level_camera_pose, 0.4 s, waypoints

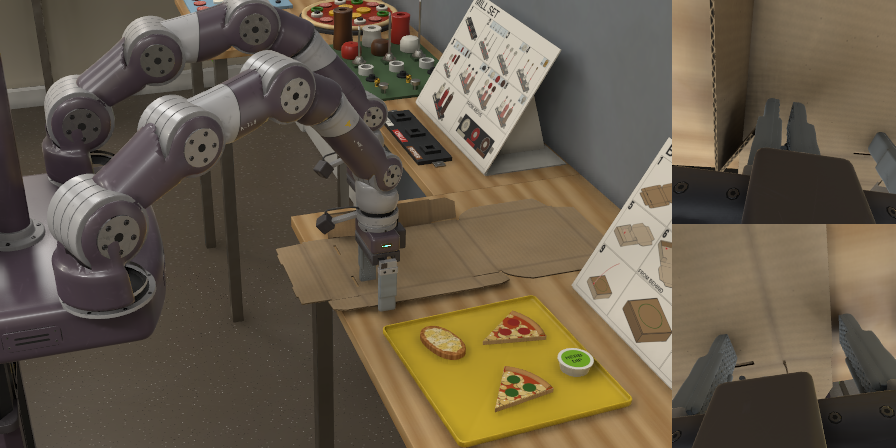R 63 940 1460, 1 100 -3, 28 -3 -96, 93. L 51 919 1639, 2 100 -8, 28 -9 -96, 10. Base. Camera 1896, 0 49 87, 100 1 0
R516735615501600497528497404093 L513730660502600492528491404010 B500500500

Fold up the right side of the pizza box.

R515737615501600494528494404094 L525720667509600503528500404077
